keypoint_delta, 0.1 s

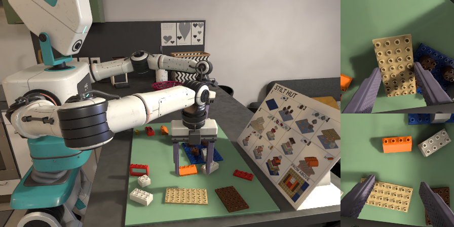R 63 435 622, 1 99 11, 100 -1 0, 86. L 103 439 953, -15 98 -15, 73 1 -68, 63. Base. Camera 1415, -1 37 93, 100 2 0

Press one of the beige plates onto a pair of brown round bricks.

R484517471459501488539502473 L509493470520499516510501465 B500500500
